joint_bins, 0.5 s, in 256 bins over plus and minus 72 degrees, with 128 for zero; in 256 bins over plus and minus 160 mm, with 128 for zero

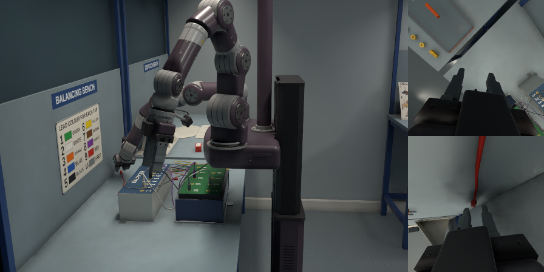R joints 14 92 1 55 -106 33 -41, 628 -446 33, 43 -64 -64, 83 56 -1, 26. L joints 58 -13 33 117 13 30 -34, 247 444 339, 21 14 -97, 58 -82 1, 50. Torso joints 866. Base. Camera -28 1541 696, 12 -96 -24, -99 -12 -2

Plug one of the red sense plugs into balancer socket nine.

128 135 126 122 131 127 124 70 127 128 128 128 128 128 129 136 128 128 128 128
